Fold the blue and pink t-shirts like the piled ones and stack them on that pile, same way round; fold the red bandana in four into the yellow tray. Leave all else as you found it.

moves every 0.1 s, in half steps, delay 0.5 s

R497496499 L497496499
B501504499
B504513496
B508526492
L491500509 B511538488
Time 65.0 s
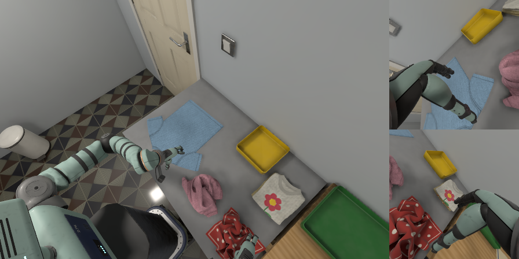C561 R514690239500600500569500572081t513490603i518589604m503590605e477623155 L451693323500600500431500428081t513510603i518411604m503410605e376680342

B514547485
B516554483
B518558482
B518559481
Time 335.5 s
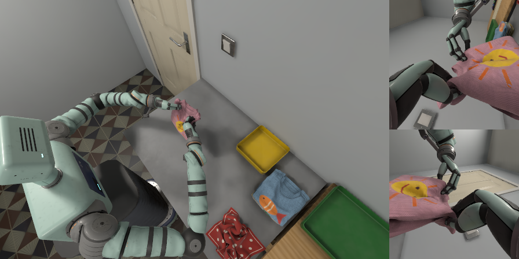C561 R473679363526557578451438561002t513533604i517547606m504548605e470681244 L456680385577561520440559554000t512465603i514451605m504453604e342687411

hold
hold
hold
hold
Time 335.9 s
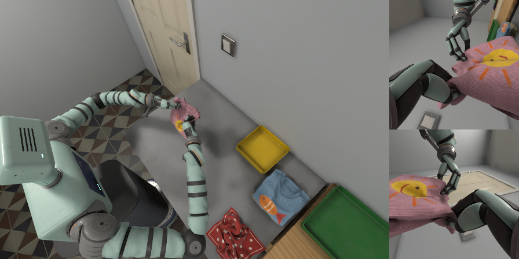C561 R473677363527555579451438561002t513533604i517547606m504548605e471681243 L455677385577560520440559555000t512465603i514451605m504453604e342686411

hold
B500496500
B500489500
B500481500
B499473500
B499465500
B499458500
B500452500
B499447499
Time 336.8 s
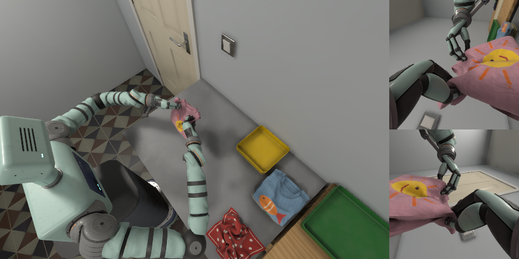C561 R474677361527556579450438561002t513533604i517547606m504548605e473681240 L457677383578560520440559554000t512465603i514451605m504453604e345686408

B499442499
B499438500
B499434500
B499432499
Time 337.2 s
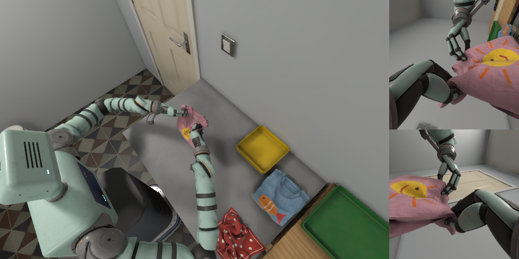C561 R485677347527556579451438561002t513533604i517547606m504548605e484681225 L467677369578560520440559555000t512465603i514451605m504453604e356686393

B499430499
B499430500
B499430500
B499431499
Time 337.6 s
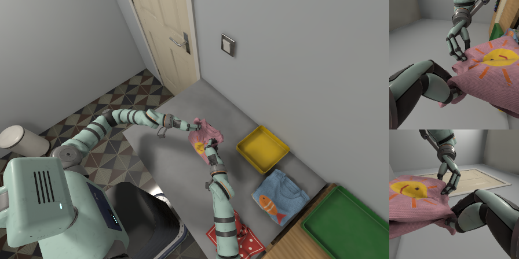C561 R498677330527556579451438561002t513533604i517547606m504548605e496681210 L481677351578560520440559555000t512465603i514451605m504453604e368686378

B499434499
B499437500
B499441500
B499446500
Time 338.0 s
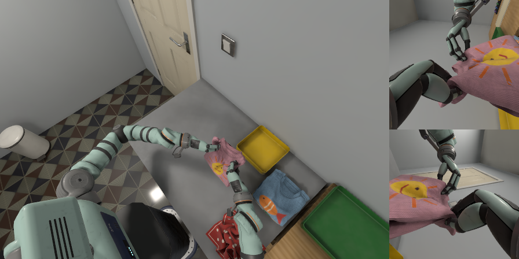C561 R520677302527555579451438561002t513533604i517547606m504548605e519681179 L502677323577560520440559555000t512465603i514451605m504453604e391686347

B499451499
B499457499
B499465500
B500472500
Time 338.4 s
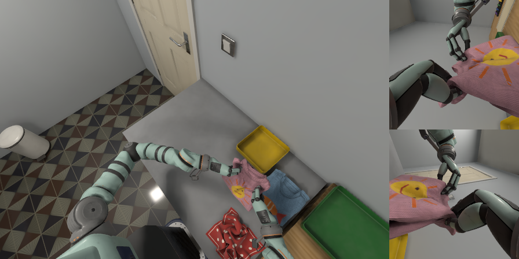C561 R535677281527555579451438561002t513533604i517547606m504548605e532681162 L518677303577560520440558555000t512465603i514451605m504453604e404686330

B500479500
B500487500
hold
hold
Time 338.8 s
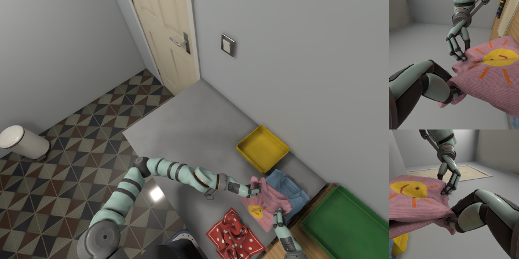C561 R550677261527555579451438561002t513533604i517547606m504548605e547681141 L532677283577560520440558555000t512465603i514451605m504453604e420686310

hold
B500500500
hold
hold
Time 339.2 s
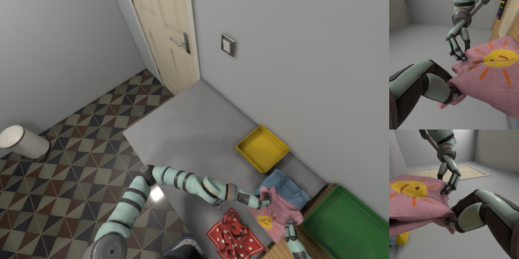C561 R555677255527555579451438561002t513533604i517547606m504548605e551681136 L537677277577560520440558555000t512465603i514451605m504453604e423686305

hold
hold
hold
hold
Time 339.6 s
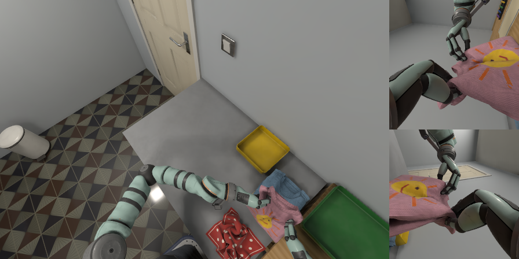C561 R554677256527556579451438561002t513533604i517547606m504548605e551681136 L537677278578560520441559555000t512465603i514451605m504453604e424686305

hold
hold
hold
R497508499e504506503 L499508498e503502505
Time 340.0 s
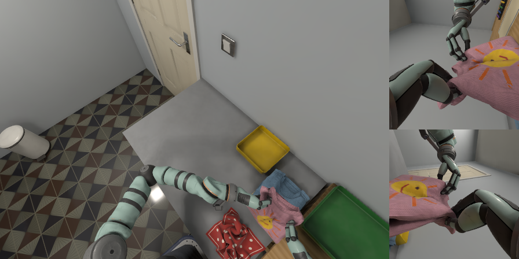C561 R554677255527555579451438561002t513533604i517547606m504548605e551681136 L537677277578560520441559555000t512465603i514451605m504453604e424686305

R498526501e508520502 L500526500e502514512
R500540500498500501500e513532502 L499542503498500501500e504530516
R500544500e516534500 L501546502e504538516
R498540501e518528499 L499540498e506540515
R496526497502500499500e520522498 L495524496502500499500e507534517
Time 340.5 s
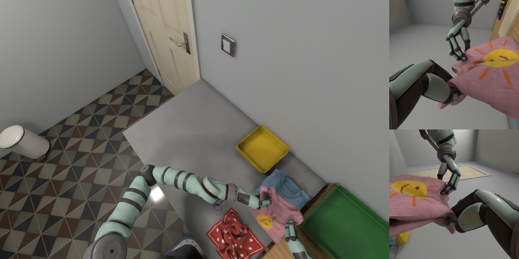C561 R554678256527555579451438561002t513533604i517547606m504548605e551681136 L537678277578560520441559555000t512465603i514451605m504453604e424686305

R493506495e517504497 Le506516515
R493492495e509488500 L494494497
Re503486501
hold
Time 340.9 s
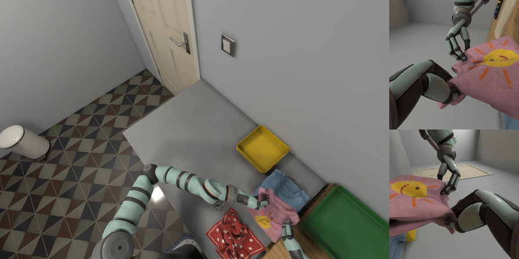C561 R555689256527556578451438562002t513533604i517547606m504548605e555688136 L537689278577561519440559555000t512465603i514451605m504453604e424694308

R496500500
hold
hold
R497498499
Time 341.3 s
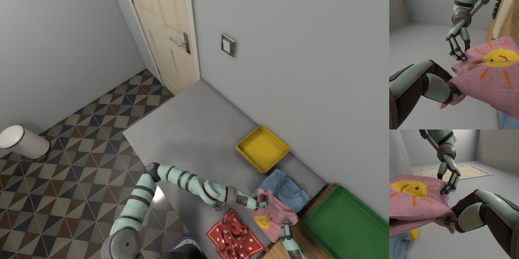C561 R555689255527556579451438561002t513533604i517547606m504548605e557688135 L537689277577560520440559555000t512465603i514451605m504453604e425696310

hold
hold
hold
hold
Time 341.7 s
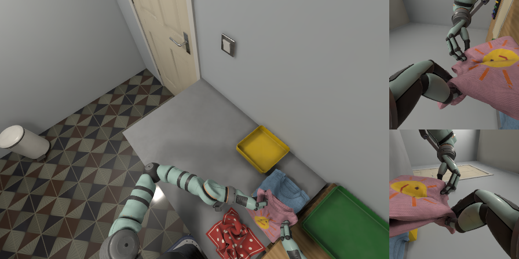C561 R554690256527556578451438561002t513533604i517547606m504548605e557688135 L537690278577560520440558555000t512465603i514451605m504453604e425696310

hold
R502500503 L506498503
R509502509 L512500509
R516504512500502500500 L516502512502502499500
R517504514 L517504514
R515506515500502500500 L517506514500502500500
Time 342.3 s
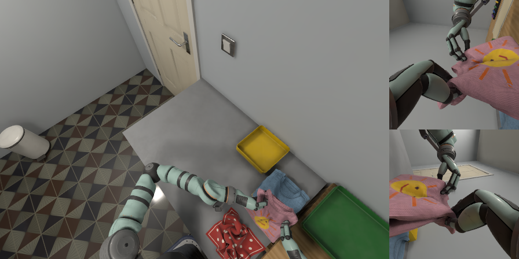C561 R554690256527556578451438561002t513533604i517547606m504548605e557688135 L537690277577560520440558555000t512465603i514451605m504453604e425696310

R518506515500504500500 L519508514
R518510515e502504520 L520510516499502498500
R519512517500502500500e498514522 L520512516500504500500
R519514517 L520512516
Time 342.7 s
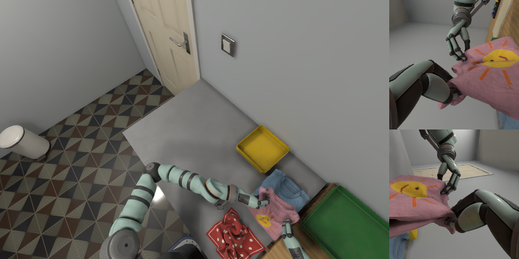C561 R557690257528556578452438561002t513533604i517547606m504548605e557687136 L539691279578560520441558556000t512465603i514451605m504453604e426695310

R519516517499502503500 L519516514498502501500
R519520517496502505500 L519520514496502505500
R519522517494502506500 L519522514495500507500
R518526515493500508500 L518526515493500508500
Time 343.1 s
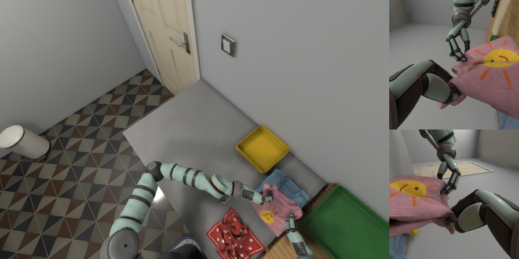C561 R562694261529556578453438562002t513533604i517547606m504548605e558687141 L545694283578560518442559556000t512465603i514451605m504453604e429691311

R517526514493500508500 L515528515493500508500
R517524514493500508500 L514524513493500508500
R514520513493502508500 L514522508493500508500
R513518511493502508500 L514520504491500509500
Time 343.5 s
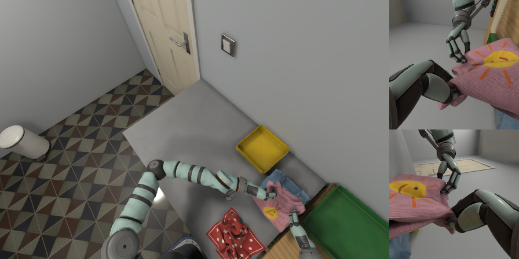C561 R567698266528558576455438564002t513533604i517547606m504548605e557692146 L550698287577562515441558556000t512465603i514451605m504453604e433687311

R512516509493500508500 L510516506492500511500
R509514509493500508500 L508512510494498510500
R508512507493500508500 L507512508493498508500
R507510508492500507500 L506512506495500507500
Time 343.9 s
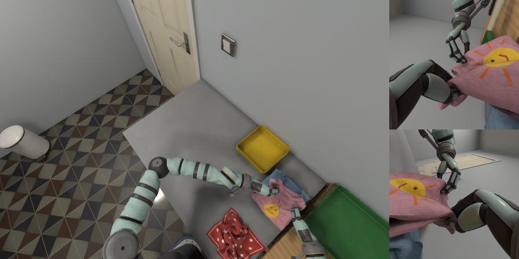C561 R571704269524563574459438567002t513533604i517547606m504548605e555696150 L554704290573567512438558554000t512465603i514451605m504453604e436681312

R506508506494500506500 L503508505495500507500
R505506504496502505500 L504508503495500507500
R504504503496502505500 L503506501497500506500
hold
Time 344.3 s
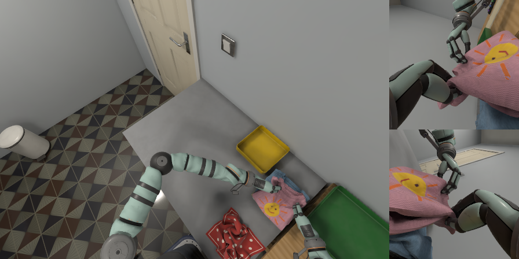C561 R574709271519569570464439571002t513533604i517547606m504548605e554697156 L557709292568573508434556550000t512465603i514451605m504453604e445663309

R497498499
hold
L497498499
R499496498
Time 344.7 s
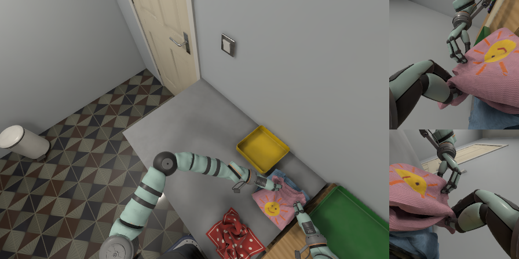C561 R576712273516573567467441573002t513533604i517547606m504548605e554696159 L558712294564577505431555548000t512465603i514451605m504453604e450657306

hold
hold
hold
L495498496
hold
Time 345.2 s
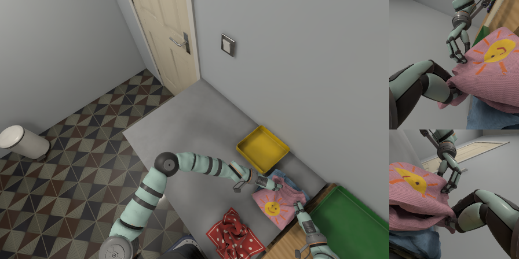C561 R576712273516573566467441574002t513533604i517547606m504548605e554696159 L559712294563577505431554548000t512465603i514451605m504453604e450657306

hold
hold
R501502502497500504500 L500502500497500502500
R503506505495500507500 L505506504496500505500
R507508508495500507500 L508512510495500507500
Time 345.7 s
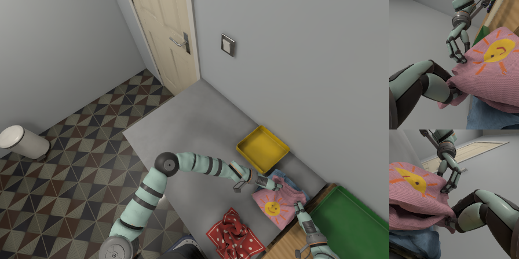C561 R576712273516573566467441574002t513533604i517547606m504548605e554696159 L559712294563577505430554548000t512465603i514451605m504453604e450657306

R510512510493500508500 L509512511493500508500
R510514510491500509500 L509514511492498511500
R509514511490500510500 L507514512491498512500
R510516510490500510500 L507514512491500512500
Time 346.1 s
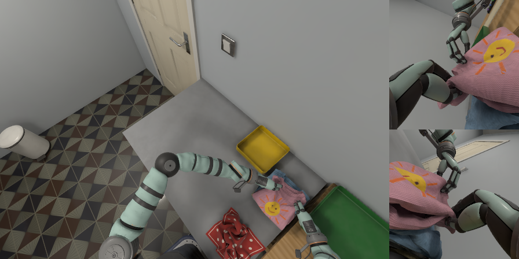C561 R577713273515575565468441575002t513533604i517547606m504548605e554696159 L559713294562578503430554547000t512465603i514451605m504453604e451657306

R509516509491500512500 L507516512491500512500
R509514509491500512500 L507516512491500512500i503518492
R508514507490502510500 L506514510492498511500
R507512508491502509500 L505514509492498511500e523532483
